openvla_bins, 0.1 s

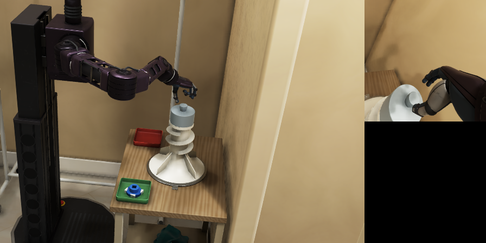R 8 -93 1905, 8 82 57, 90 -31 31, 50, tips 13 8 105, 20 71 106, 5 71 105, -8 34 55, -18 33 50. Base. Camera 1208, 10 -86 -50

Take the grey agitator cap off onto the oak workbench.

128 133 131 127 128 129 129 128 134 128 128 126 128 128 126 128 128 128 128 128 128 128 128 128 128
